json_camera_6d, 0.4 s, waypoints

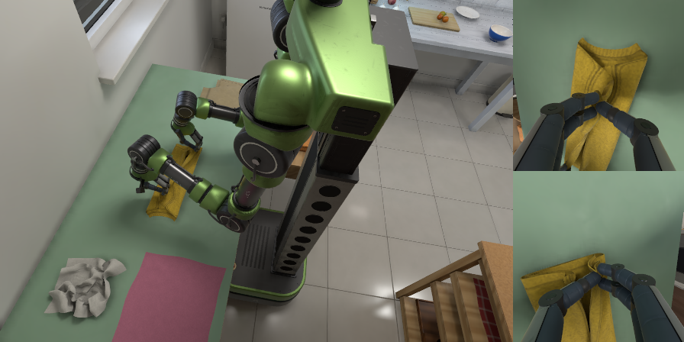R -259 -101 1276, 27 62 73, 93 3 -36, 0, tips 0 -6 142, 12 7 145, -12 6 145. L -352 71 1124, 28 57 77, -96 11 26, 0, tips 0 5 142, 12 -7 145, -12 -8 145. Base. Camera 1190, 9 -57 -82
{"right": {"position": [-0.259, -0.101, 1.276], "rotation": [0.245, -0.781, 0.574, 0.932, 0.027, -0.360], "gripper": 0.000, "thumb": [0.000, -0.006, 0.142], "index": [0.012, 0.007, 0.145], "middle": [-0.012, 0.006, 0.145]}, "left": {"position": [-0.352, 0.071, 1.124], "rotation": [-0.069, 0.814, -0.577, -0.959, 0.105, 0.264], "gripper": 0.000, "thumb": [0.000, 0.005, 0.142], "index": [0.012, -0.007, 0.145], "middle": [-0.012, -0.008, 0.145]}, "base": [0.000, 0.000, 0.000]}

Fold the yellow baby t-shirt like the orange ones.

{"right": {"position": [-0.261, -0.098, 1.281], "rotation": [0.245, -0.782, 0.573, 0.932, 0.026, -0.362], "gripper": 0.000, "thumb": [0.000, 0.003, 0.138], "index": [0.012, -0.002, 0.141], "middle": [-0.012, -0.002, 0.142]}, "left": {"position": [-0.358, 0.079, 1.138], "rotation": [-0.071, 0.814, -0.576, -0.958, 0.104, 0.266], "gripper": 0.000, "thumb": [0.000, -0.003, 0.138], "index": [0.012, 0.000, 0.141], "middle": [-0.012, -0.001, 0.142]}, "base": [0.000, 0.000, 0.000]}
